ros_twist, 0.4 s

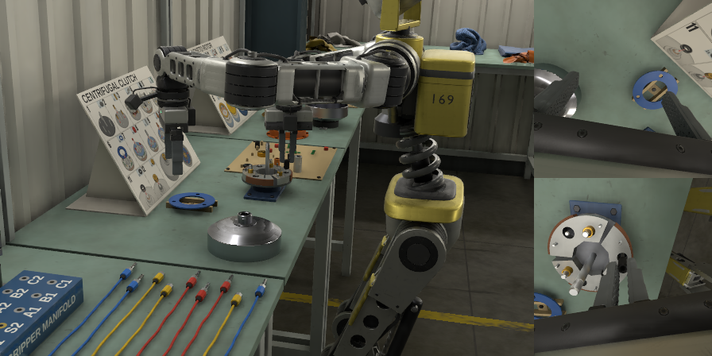R 288 -18 85, 0 0 -100, -94 -34 0, 12. L 467 261 135, 0 0 -100, 50 -86 0, 110. Base. Camera -89 1574 560, 25 -92 -31, -96 -27 3

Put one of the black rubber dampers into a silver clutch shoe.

right_twist: {linear: {x: 0.002, y: 0.000, z: -0.005}, angular: {x: 0.00, y: 0.00, z: 0.00}}
right_gripper: {position: 0.000}
left_twist: {linear: {x: 0.000, y: 0.000, z: 0.000}, angular: {x: 0.00, y: 0.00, z: 0.00}}
left_gripper: {position: 0.110}
cmd_vel: {linear: {x: 0.000, y: 0.000}, angular: {z: 0.000}}
